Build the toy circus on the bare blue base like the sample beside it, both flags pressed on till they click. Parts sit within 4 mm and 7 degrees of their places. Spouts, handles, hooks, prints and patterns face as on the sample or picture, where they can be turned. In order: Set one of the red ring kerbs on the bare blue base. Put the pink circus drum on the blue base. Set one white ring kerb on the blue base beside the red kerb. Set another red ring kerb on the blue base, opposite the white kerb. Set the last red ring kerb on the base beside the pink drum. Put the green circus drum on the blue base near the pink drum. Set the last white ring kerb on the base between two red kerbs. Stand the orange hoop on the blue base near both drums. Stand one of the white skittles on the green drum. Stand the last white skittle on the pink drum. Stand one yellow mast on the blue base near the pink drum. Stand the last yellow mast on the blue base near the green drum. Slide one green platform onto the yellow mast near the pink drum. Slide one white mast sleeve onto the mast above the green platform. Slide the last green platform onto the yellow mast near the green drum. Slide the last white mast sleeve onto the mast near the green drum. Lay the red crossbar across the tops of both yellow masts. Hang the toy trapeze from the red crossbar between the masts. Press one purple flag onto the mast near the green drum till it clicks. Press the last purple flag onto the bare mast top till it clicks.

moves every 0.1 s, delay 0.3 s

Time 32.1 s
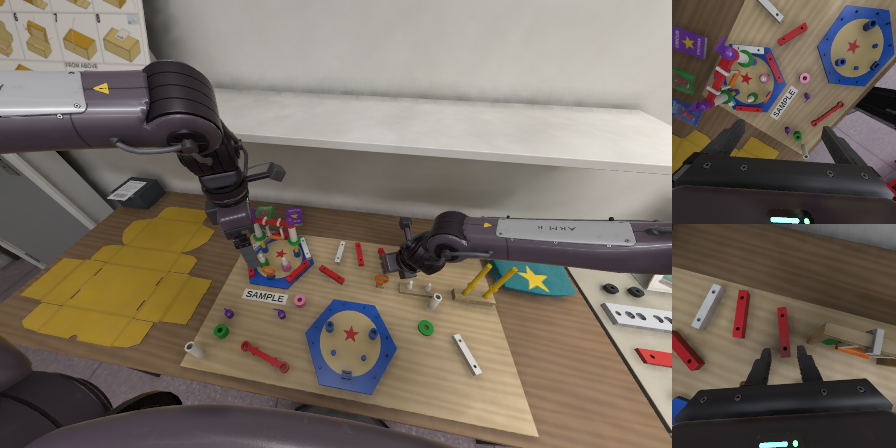C546 R537642345491592539598500522036e600542284 L451593325500600500536500407110e392510281

R496499514482500496500e452500523
R499499520486501497500e454506519
R501498525491501498500
R503499521
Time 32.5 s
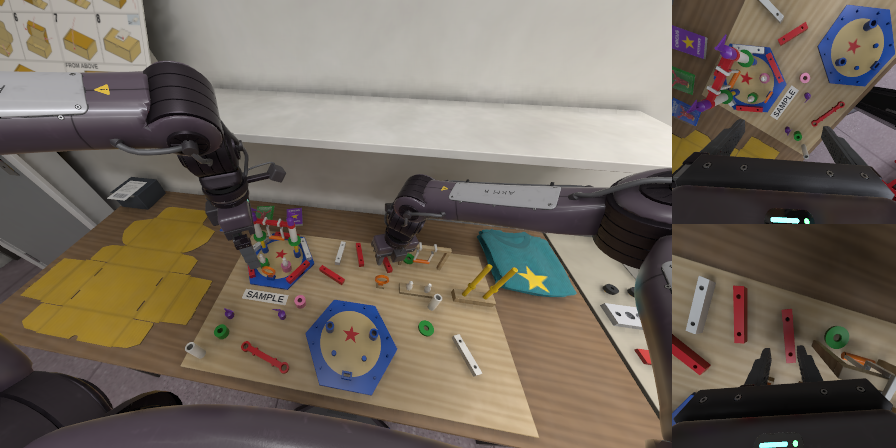C546 R535642349498600508598500522036e582541294 L452593324500600500536500407110e392511281

R503498514
R503499505
hold
hold
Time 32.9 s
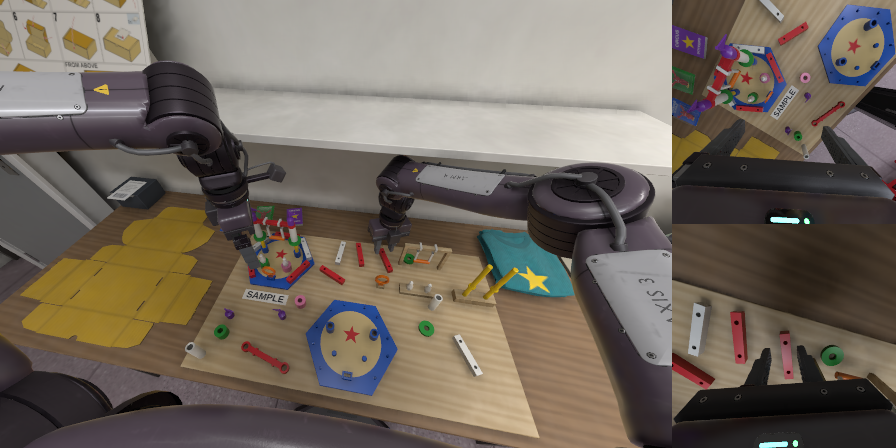C546 R535642358500600499598500521036e569543297 L452593324501600500536500407110e392510280

hold
R500498492
R499496484
R499496476503499501500
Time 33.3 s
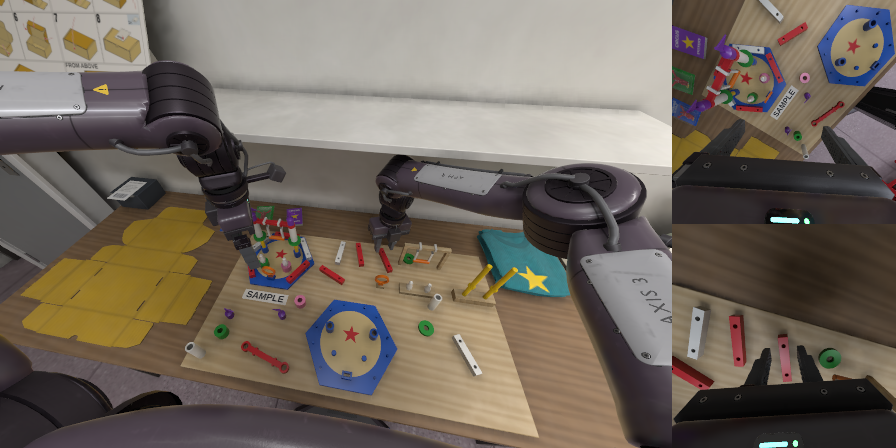C546 R535642359500600500598500521036e569544298 L452593324501600500536500407110e392511280

R500498472507499502500
R503498476513500503500
R505497483520500504500e543496479
R506497489524500505500e543498475
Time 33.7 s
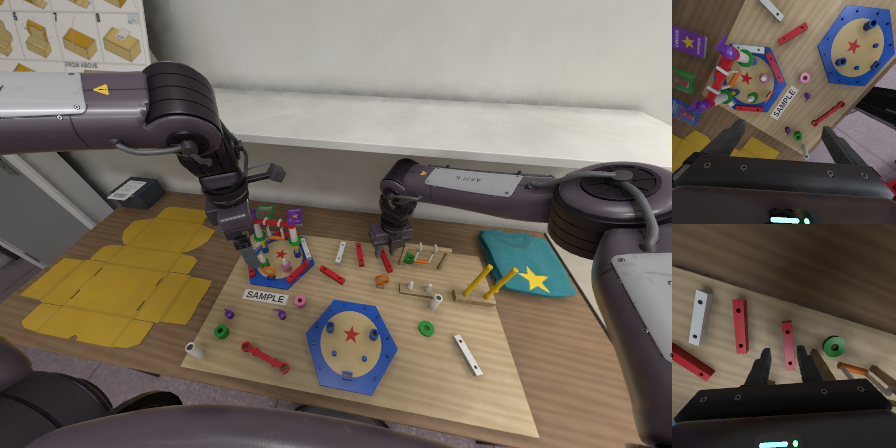C546 R535641349499600505598500522036e580541294 L452593324501600500536500407110e392511280

R506497492524499506500e539503474
R507498494522499506500
R506501495519500505500
R504504496512500503500
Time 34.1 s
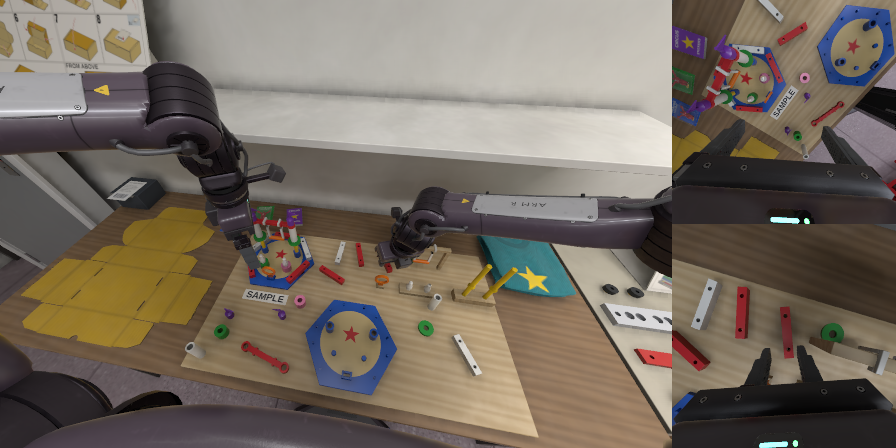C546 R537640345492592538597500522036e599541284 L452593324501600500536500407110e392511281

R502506497506500501500
R501504499503500500500
hold
hold
